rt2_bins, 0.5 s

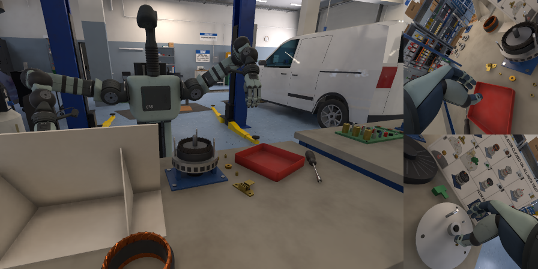R 478 -367 97, 3 0 -100, 99 16 3, 54, tips 13 6 105, 20 72 106, 5 74 106, -8 34 55. L 504 309 241, 0 -1 -100, -97 26 -1, 21, tips 13 -23 104, 18 -57 105, 4 -56 105, -11 -56 102. Base. Camera 1184 -107 384, -90 30 -33, 31 95 1

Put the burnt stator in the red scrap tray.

0 130 185 171 130 116 194 84 128 128 128 128 128 128 128 128 128 128 128 128 128 128 128 128 128 128 189 128 128 128 128 128 128 128 128 128 128 128 128 128 128 128
